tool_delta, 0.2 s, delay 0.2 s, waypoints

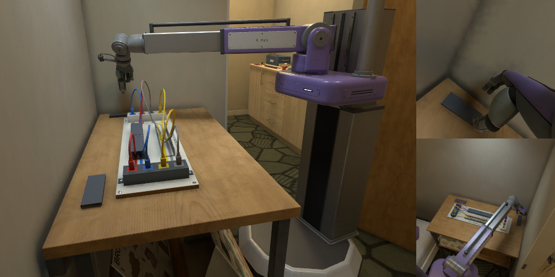R -398 231 1291, 0 100 0, -28 0 96, 57, tips 15 12 122, 24 83 123, 6 83 123, -9 31 78, -18 32 70. Base. Camera 349, 0 35 94, 100 0 0

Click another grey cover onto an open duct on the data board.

R502498568500500500501t500500500m500500499r500500499l500500500 B500500500
